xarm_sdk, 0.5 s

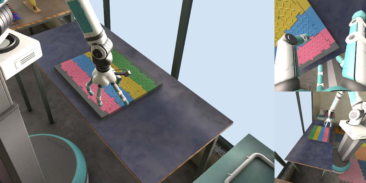R 263 -372 91, 4 1 -100, -92 39 -4, 107, tips 0 -61 147, 109 -35 133, 37 50 147, -36 49 147, -111 -36 130. Base. Camera -422 -890 938, 63 33 -70, 49 -87 3
arm.set_servo_cartesian([262.8, -371.7, 90.8, -178.0, 1.5, -112.8])
arm.set_gripper_position(574)
arm.move_thumb(0.0, -61.2, 146.7)
arm.move_index(109.2, -35.2, 132.7)
arm.move_middle(36.5, 50.0, 146.6)
arm.move_ring(-35.8, 49.3, 146.7)
arm.move_little(-111.2, -36.2, 130.5)
base.move(0.0, 0.0, 0.0)

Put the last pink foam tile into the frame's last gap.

arm.set_servo_cartesian([208.7, -480.7, 116.8, -179.6, 0.4, -123.3])
arm.move_thumb(0.0, -61.4, 146.7)
arm.move_index(112.5, -36.2, 129.3)
arm.move_middle(36.6, 50.0, 146.6)
arm.move_ring(-36.2, 49.6, 146.7)
arm.move_little(-112.0, -36.4, 129.4)
